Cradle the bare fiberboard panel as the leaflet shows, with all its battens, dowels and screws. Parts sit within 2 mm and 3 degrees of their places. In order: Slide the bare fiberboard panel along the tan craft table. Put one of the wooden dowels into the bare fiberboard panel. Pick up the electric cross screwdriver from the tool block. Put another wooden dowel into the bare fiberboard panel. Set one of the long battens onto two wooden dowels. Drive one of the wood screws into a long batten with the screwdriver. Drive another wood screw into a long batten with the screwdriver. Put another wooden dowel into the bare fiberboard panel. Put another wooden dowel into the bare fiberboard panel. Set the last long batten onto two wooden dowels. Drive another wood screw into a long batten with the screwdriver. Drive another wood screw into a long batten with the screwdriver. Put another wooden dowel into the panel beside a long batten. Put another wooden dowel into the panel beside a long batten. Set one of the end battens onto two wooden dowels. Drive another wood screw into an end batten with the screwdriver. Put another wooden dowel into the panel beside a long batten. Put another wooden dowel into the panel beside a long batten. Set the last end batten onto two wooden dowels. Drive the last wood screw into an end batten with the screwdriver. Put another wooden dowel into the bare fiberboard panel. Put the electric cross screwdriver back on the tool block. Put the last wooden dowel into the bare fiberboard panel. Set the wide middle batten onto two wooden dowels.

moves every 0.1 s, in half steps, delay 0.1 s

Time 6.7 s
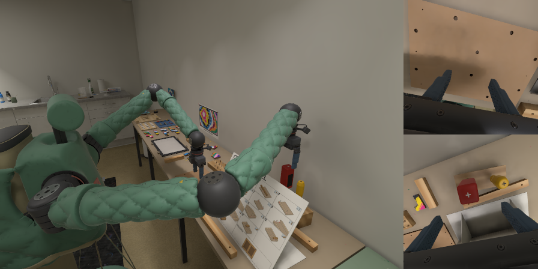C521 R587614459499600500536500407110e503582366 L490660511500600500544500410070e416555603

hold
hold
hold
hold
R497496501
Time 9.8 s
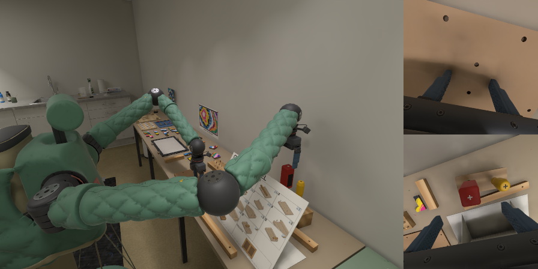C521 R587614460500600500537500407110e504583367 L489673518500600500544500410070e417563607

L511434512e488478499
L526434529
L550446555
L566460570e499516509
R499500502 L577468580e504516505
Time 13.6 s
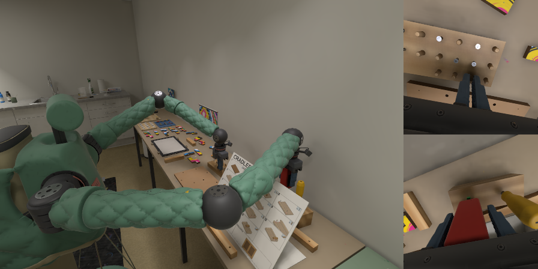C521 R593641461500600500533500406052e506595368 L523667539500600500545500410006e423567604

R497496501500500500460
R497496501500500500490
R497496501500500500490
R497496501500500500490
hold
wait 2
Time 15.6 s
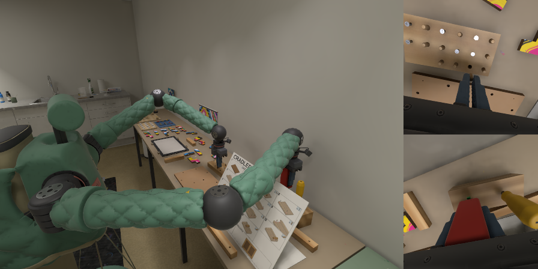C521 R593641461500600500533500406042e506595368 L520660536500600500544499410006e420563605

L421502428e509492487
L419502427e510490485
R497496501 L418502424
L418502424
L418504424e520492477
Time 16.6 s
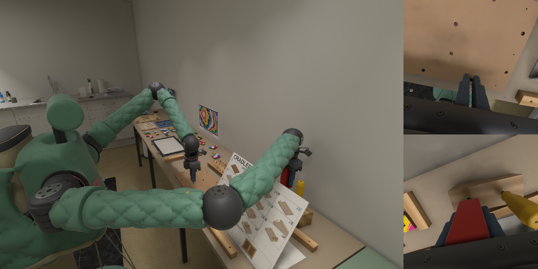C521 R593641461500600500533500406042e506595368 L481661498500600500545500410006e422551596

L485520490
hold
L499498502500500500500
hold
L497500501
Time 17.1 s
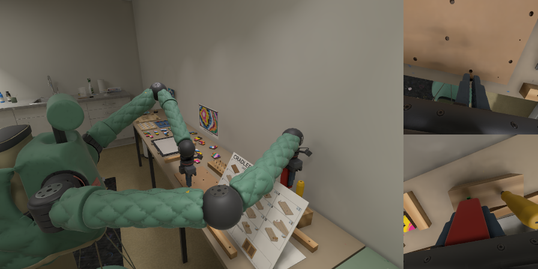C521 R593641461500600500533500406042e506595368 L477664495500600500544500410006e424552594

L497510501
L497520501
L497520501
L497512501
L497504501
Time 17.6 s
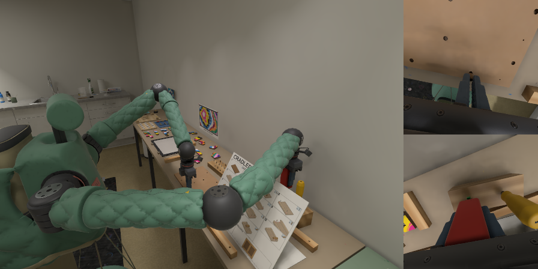C521 R593641461500600500533500406042e506595368 L477668495500600500544500410006e426554594

L497502501
hold
hold
hold
L498502499
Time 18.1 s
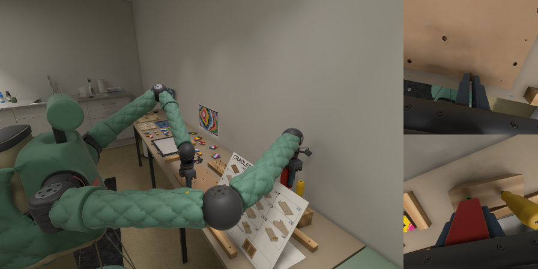C521 R593641461500600500533500406042e506595368 L476669495500600500544500410006e426554594

L498506499
L499508502
hold
hold
R497472501 L497508501
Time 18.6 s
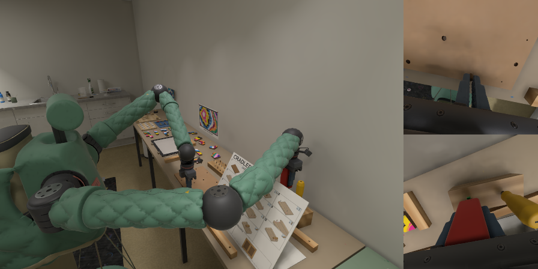C521 R593641461500600500533500406042e506595368 L476670495500600500544500410006e427555594

R497446501 L498512499
R497420501e502470533 L497512501
R496410502e499464533
R496400502e501460539 L497502501
R493400500e498462532 L497498501500500500514
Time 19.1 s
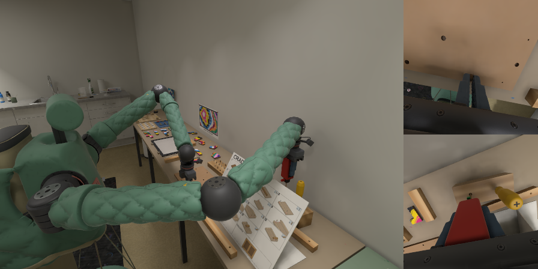C521 R593625461500600500533500406042e505589370 L476671495500600500544500410006e427555594

R472424484e494474498 L498496499
R447446465e489488459
R428470442e484502427 L498494499
R428486428e482510416 L497490501e503502495
R453496416e478516421 L497472501
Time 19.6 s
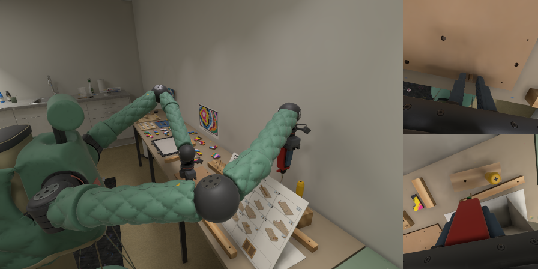C521 R582611453501600500533500406042e502581360 L477670494500600500544500410020e427555594

R480498410e483516438 L497456501
R502498422e489514462 L499456502
R508496445e495510482 L499470502
R505496474
hold
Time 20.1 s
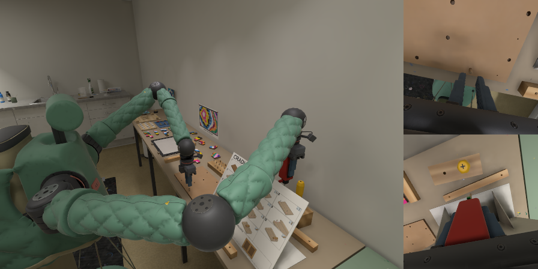C521 R580612434500600500533500406042e497583343 L477662494500600500544500410020e423551594

hold
hold
L497496501
hold
L496496502
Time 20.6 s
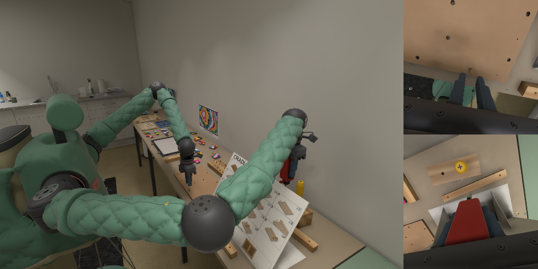C521 R580612434500600500533500406042e496583342 L477662494500600500544500410020e423550594

hold
hold
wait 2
R497492501 L497496501
R497488501e508498517 L497490501e508504498
R496480502e508490517 L497482501e510496499
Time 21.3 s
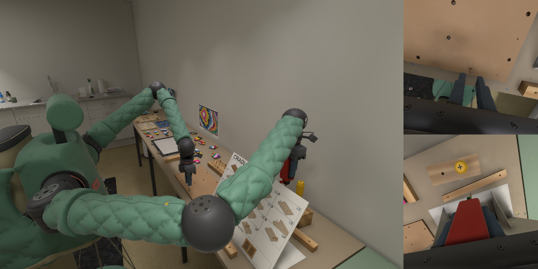C521 R580612434500600500533500406042e496583342 L476662495500600500544500410020e423550594

R496470502e509482516 L497474501e511488498
R496462502e509474516 L497468501e511480498
R497458501e508468517 L497460501e509474497
R497450501e508462517 L499452502e508468498
R497444501e508460517 L496448502e507466500
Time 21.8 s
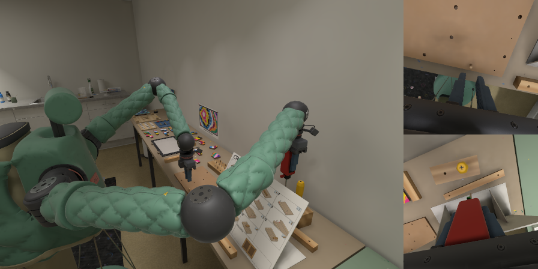C521 R580604434500600500533500406042e496577342 L476654494500600500544500410020e423544594

R496436502e508454520 L497440501e504460501
R496442502e509458518 L497446501e508464498
R496446502e508460517 L499450502e509466497
R497452501e508462517 L497456501e511468498
R497452501e508462517 L497454501e509466497
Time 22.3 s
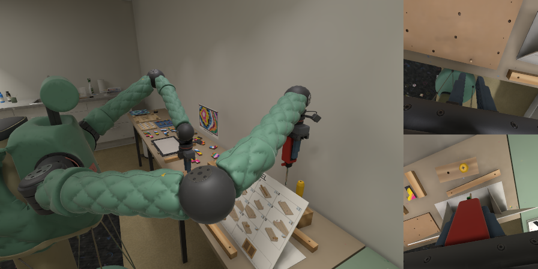C521 R580591434500600500533500406042e496564342 L476641495500600500544500410020e422532595

R497450501e508462517 L497454501e508468498
R496450502e509462518 L497454501e508468498
R496454502e509464518 L496458502e511472498
R496452502e509462518 L496454502e510468499
R497446501e509458518 L499450502e510466499
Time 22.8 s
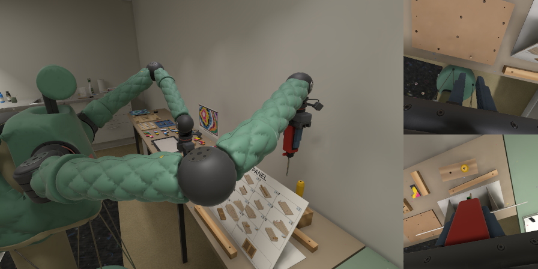C521 R580580434500600500533500406042e496553342 L476630495500600500544500410020e422521595

R496446502e509458518 L497450501e511464498
R496448502e509458518 L497452501e511464498
R496448502e509458518 L497450501e509462497
R497446501e508458520 L497448501e508464498
R496448502e509460518 L497450501e508466498
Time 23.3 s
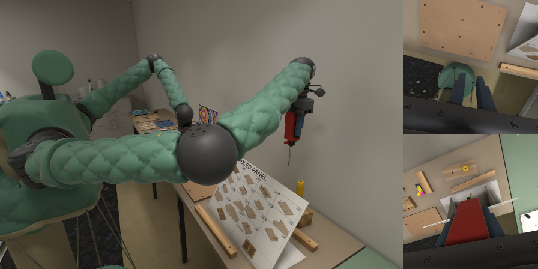C521 R580568434500600500533500406042e496541342 L476618495500600500544500410020e422508595

R496450502e509460518 L496454502e511468498
R496450502e509460518 L496454502e511466498
R497448501e509458518 L497452501e511464498
R496446502e509458518 L497450501e511464498
R496444502e508458520 L497448501e508464498
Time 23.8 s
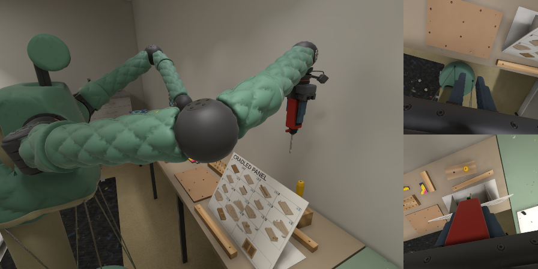C521 R581556434500600500533500406042e496529342 L476606494500600500544500410020e422497595

R496448502e508460520 L496450502e508466498
R494452501e509462518 L496456502e511470498
R496450502e509460518 L497454501e511468498
R496448502e510460521 L497450501e511466498
R496446502e510458521 L497448501e509464497
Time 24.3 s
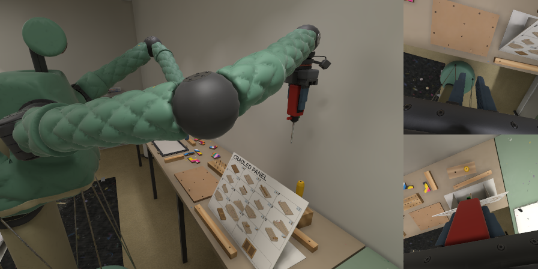C521 R581544434500600500533500406042e496518342 L476595494500600500544500410020e422485595

R496450502e508460520 L496452502e511466498
R496446502e510458521 L496450502e511466498
R496448502e510458521 L496452502e511466498
R496450502e508458520 L497454501e512466496
R494458501e509464518 L497462501e515470496
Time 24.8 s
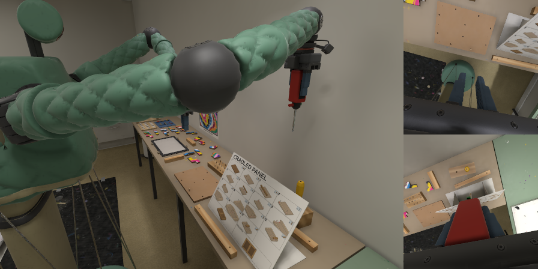C521 R581532434500600500533500406042e496506342 L476583495500600500544500410020e422473595

R496466499e509472518 L497470501e515478496
R497474501e510482521 L497478501e512488496
R496482502e510492521 L496484502e509498497
Le508506498
hold
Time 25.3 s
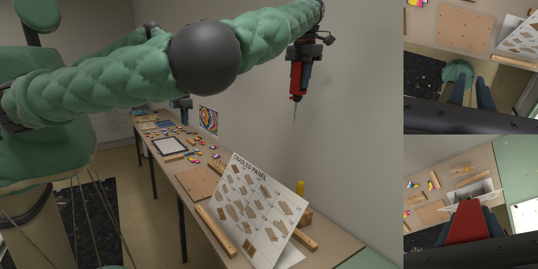C521 R580527433500600500533500406042e496498341 L476577494500600500544500410020e423465594

hold
hold
L497496501 B502498500
B505495500
B510491500
B514488501
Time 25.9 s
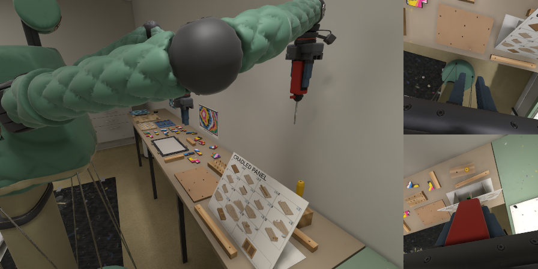C521 R581526433500600500533500406042e497498340 L478577494500600500544500410020e424465594

R503498499 B518484501
B521481501
B523479501
B525477501
B527476501
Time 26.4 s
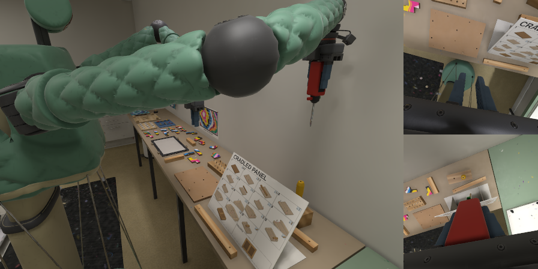C521 R595527428500600500533500406042e509498336 L491577489500600500545500411020e435465589

B527476501
B526476501
B524478501
B522480501
B519483501
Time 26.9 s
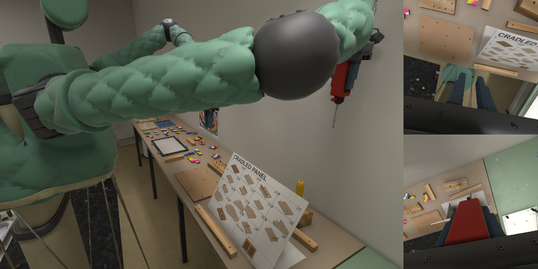C521 R611527421500600500534500406042e525498329 L506577481500600500545500411020e450465582

B515486500
B511490500
B507494500
hold
hold
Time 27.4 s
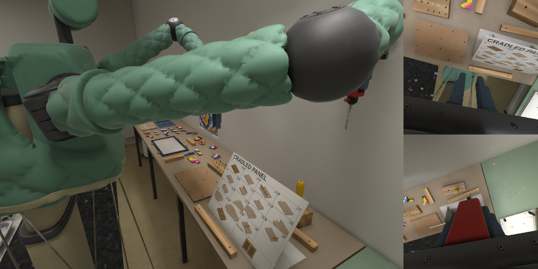C521 R618527418500600500534500406042e534498325 L514577478500600500545500411020e458465578

hold
hold
hold
hold
hold
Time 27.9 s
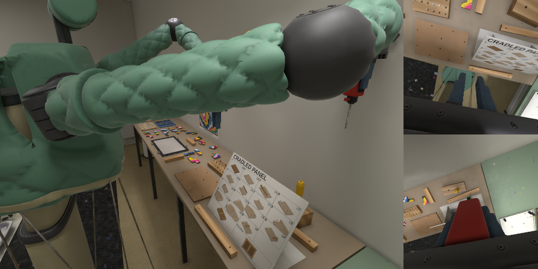C521 R618527418500600500534500406042e534498325 L513577478500600500545500411020e459465578

hold
hold
R493494503 L499518516
L503540531
L506566548
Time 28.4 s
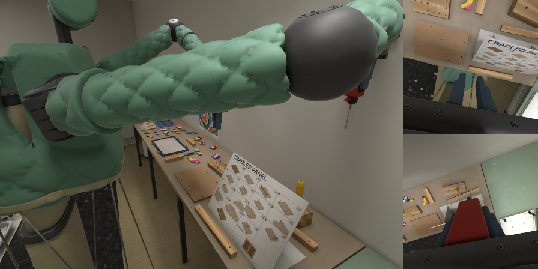C521 R618527418500600500534500406042e534498325 L514580480500600500545500411020e459466578

L512580557e512558525
L513588562e510566528
L512586561e504594544
L509586562e500610550
L509586562e493620553
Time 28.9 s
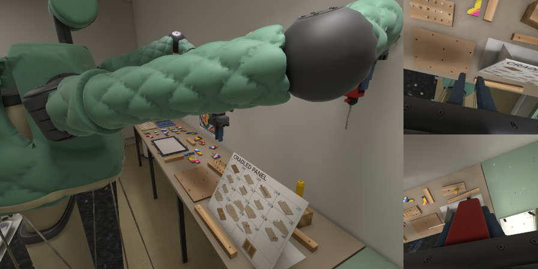C521 R618527418500600500534500406042e534498325 L517601494500600500545500411020e459481587

L510590564e494608542
L512588561e494590530
L513584559e491596528
L512588561e485596529
L511588563e489582519
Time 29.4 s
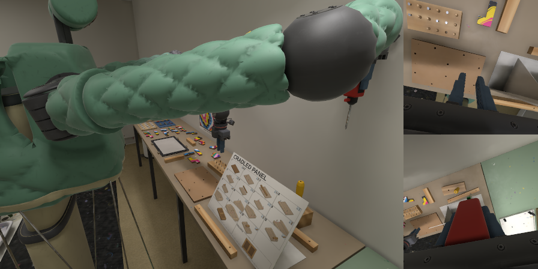C521 R618527418500600500534500406042e534498325 L521624510500600500545500411020e455505598

L512588564e500560507
L515586561e492576512
L512586561e488588514
L509590562500502500500
L512576557
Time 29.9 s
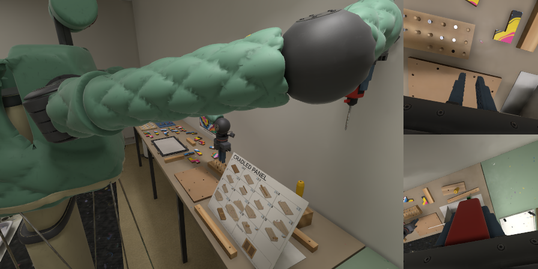C521 R618528418500600500534500406042e534499325 L524647526499600500545500411020e450525604

L506572541
L503554521
L499526504
L499508502
hold
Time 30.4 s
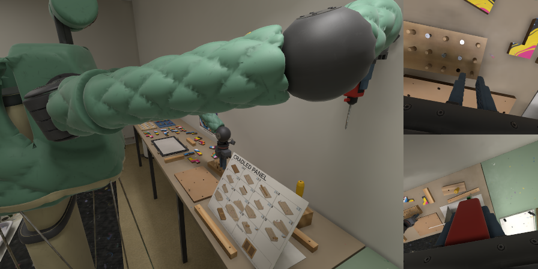C521 R618527419500600500534500406042e534499325 L526661533500600500544500410020e449534604

hold
L497510498e519508486
L498524496
R497494501 L498532496
L497528498
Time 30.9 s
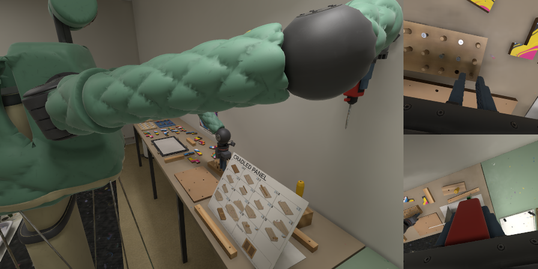C521 R618527418500600500534500406042e534498325 L526665533500600500544500410020e450535603

L498514499
hold
L497498501
L497498501501500498480
L497498501
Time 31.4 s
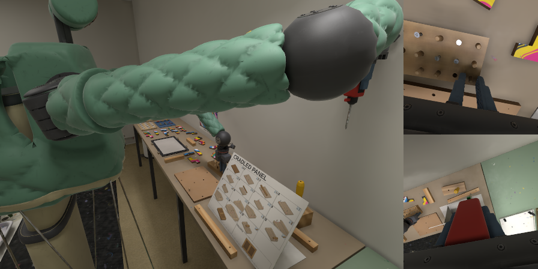C521 R618527418500600500534500406042e534498325 L526668533500600500544500410020e451537603

hold
hold
hold
hold
L497474501
L493452500
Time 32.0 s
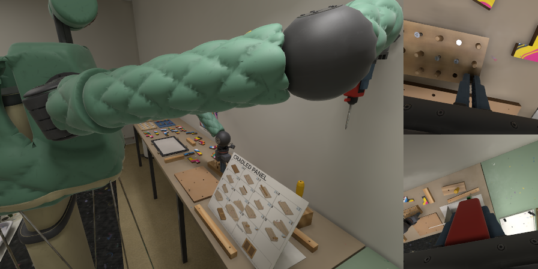C521 R618527418500600500534500406042e534498325 L526668533500600500544500410006e451537603

L473446496e488474511
L448460491e480480515
L420478487e470500519
L402494484499500502500e445534531
L392506485
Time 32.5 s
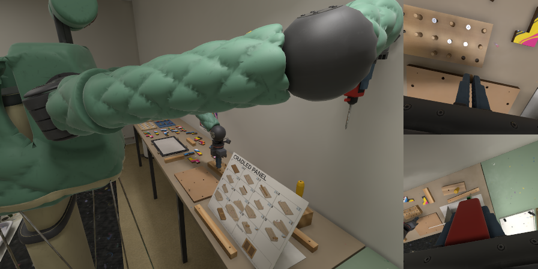C521 R618527418500600500534500406042e534498325 L517658531501600500544500410006e444532607

L392508485
L389506483
L390506481e459516518
L390506481e449530518
L391506482e439542519
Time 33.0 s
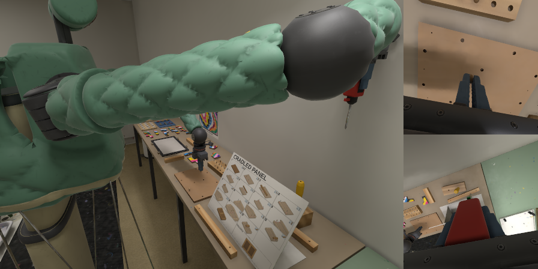C521 R618527419500600500534500406042e534498325 L490660526500600500544500410006e428539615

L391508482e440540517
L400508483e456526511
L427516487e478520504
L457524492e496518499
L483518496
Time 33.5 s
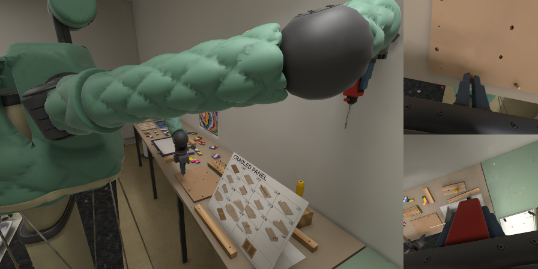C521 R618527419500600500534500406042e534498325 L465663522500600500544500410006e414547619

L492508497
hold
hold
hold
hold
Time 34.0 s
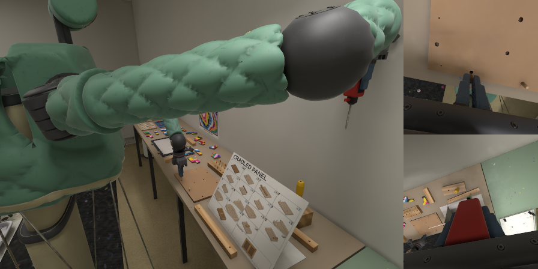C521 R618527419500600500534500406042e534499325 L463666522500600500544500410006e413548619

L498498499
hold
hold
L499512497
L499522497
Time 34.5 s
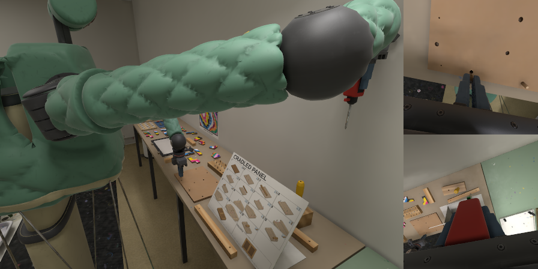C521 R618527419500600500534500406042e534499325 L463666522500600500544500410006e413548619

L499520497
L500510500
L497506501
L497504501
L498502499
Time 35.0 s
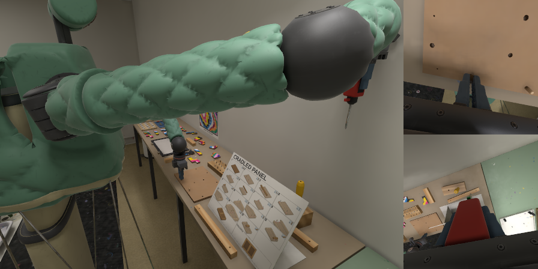C521 R618527419500600500534500406042e534499325 L464670522500600500544500410006e415551618

L498500499
hold
hold
L498506499
L498510499
L498514499
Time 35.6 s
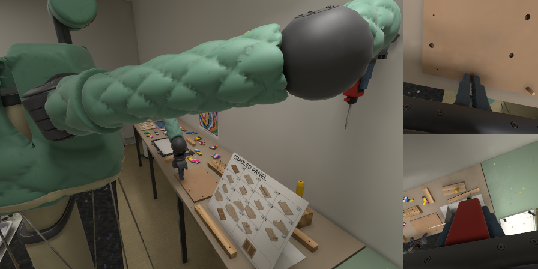C521 R618527419500600500534500406042e534499325 L464671522500600500544500410006e415551618

L498516499
hold
hold
L498502499
L498498499500500500514e514494497
L498494499
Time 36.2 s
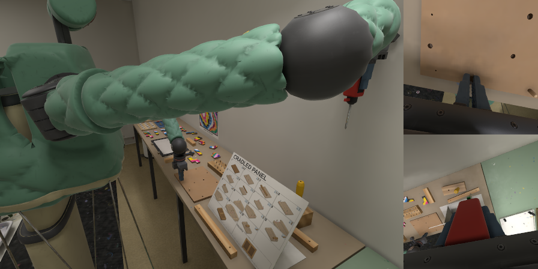C521 R618527419500600500534500406042e535499326 L464672522500600500544500410006e415552618

hold
hold
hold
hold
hold
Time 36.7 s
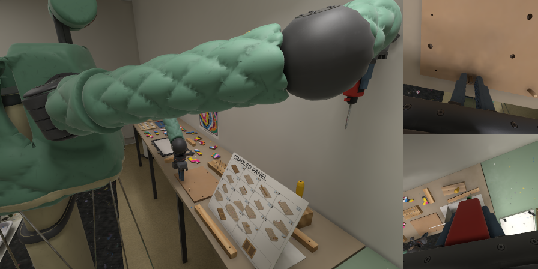C521 R618527419500600500534500406042e534498325 L464672521500600500544500410021e416551618

hold
L498494499
L498476499
L498456496500500500530
L504456483501510498500
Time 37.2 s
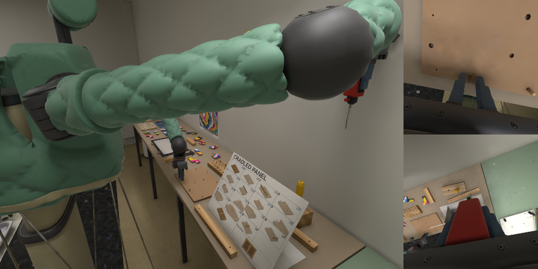C521 R618527419500600500534500406042e534498325 L464670521500600500544500410021e415550618

L511470466501520498500
L518486449500530500500e573498474
L522494440499534502500e588498466
L525496435500538500500e596500459
L524496436500538500500
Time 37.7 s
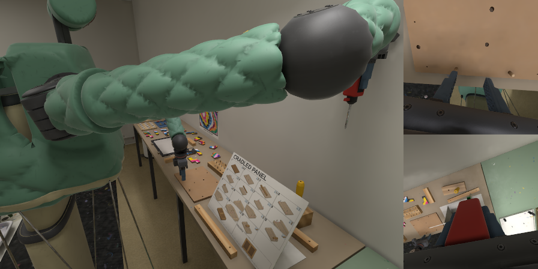C521 R618527419500600500534500406042e534498325 L467664512500600500527500404051e426548615

L522498432500540500500
L520498434500540500500
L522498435500540500500e588500446
L524498436500540500500e586494445
L525498435498540499500e583492442
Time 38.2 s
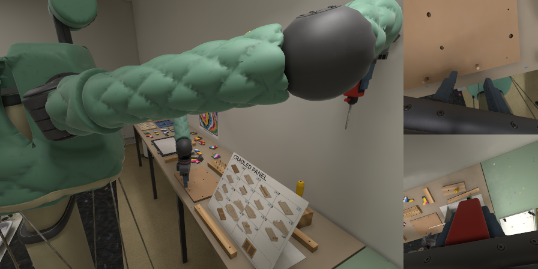C521 R618527418500600500534500406042e534498325 L474664496500600500492500400051e447550603

L522496435498538499500
L523498438500538500500
L521498437500538500500
L521498437500538500500e568494435
L521498437500538500500e568490432
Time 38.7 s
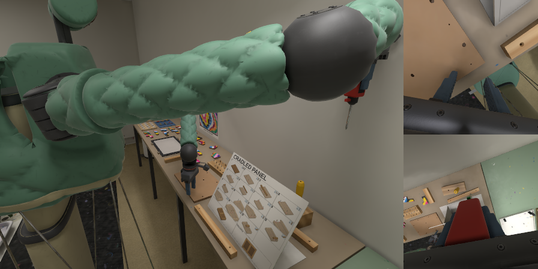C521 R618527418500600500534500406042e534498325 L481664479500600500458500409051e466549589

L523496438500540500500e563490432
L523496438500538500500e558492433
L524496436498538499500e555488433
L522498435498540499500e555488426
L522498440500538500500
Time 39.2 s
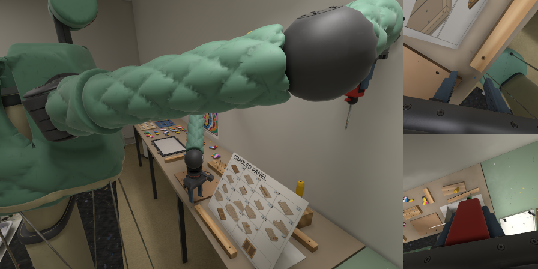C521 R618527418500600500534500406042e534498325 L487664463500600500430500428051e482546572

L520498441500536500500
L517496454498530499500
L509496465498522499500
L504498483500510500500
L499498494500504500500
